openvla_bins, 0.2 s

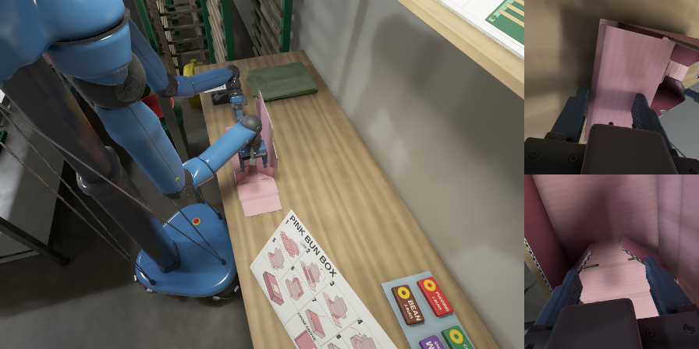R -34 -35 1131, 2 59 81, 97 -19 12, 79. L -98 -235 1296, 17 96 22, 17 20 -97, 54. Base. Camera 970, -1 -59 -81

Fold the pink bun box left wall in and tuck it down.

128 128 128 128 128 128 216 128 128 128 128 128 128 147 128 128 128
